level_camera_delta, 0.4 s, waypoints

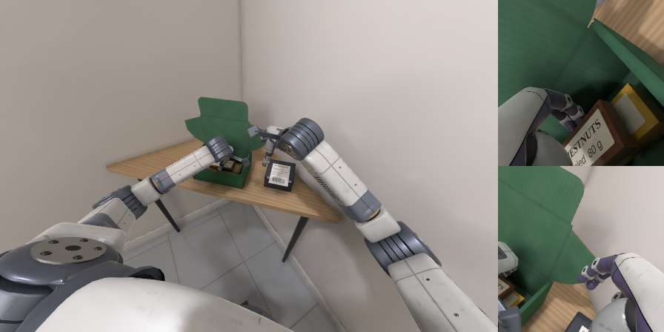R 55 372 445, -25 94 24, 4 -23 97, 84, tips 15 -3 124, 23 96 125, 7 96 125, -10 40 66, -22 39 59. L -119 534 550, -32 94 13, -27 4 -96, 57, tips 15 -9 124, 24 -81 125, 6 -81 126, -10 -43 56, -22 -42 51. Base. Head 22 45. Camera 590, 0 71 71, 100 0 0

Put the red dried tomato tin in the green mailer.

R500500500500500500499t500500500i500500500m500500500r500500500l500500500 L474427499501490492528t499512500i500484500m500484500r500502504l500502505 B500500500
